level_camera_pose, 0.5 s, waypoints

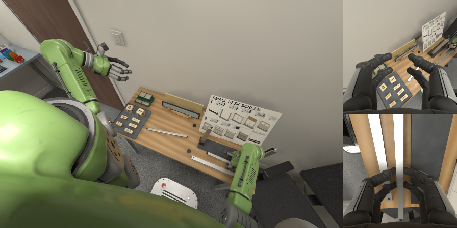R 374 859 175, 0 100 2, 42 -1 91, 10, tips 19 -13 145, 18 13 145, -18 13 145, -18 -13 145. L -223 433 519, 67 64 36, 48 -1 -88, 34, tips 19 25 146, 18 -25 146, -18 -25 146, -18 25 146. Base. Camera 1665, 0 85 53, 100 0 0
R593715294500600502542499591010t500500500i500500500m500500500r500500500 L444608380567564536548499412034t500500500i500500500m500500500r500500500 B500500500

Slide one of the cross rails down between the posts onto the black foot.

R630684275503596526573480565000t500521489i500470483m500470483r500530483 L444608380567564537548499412034t500499500
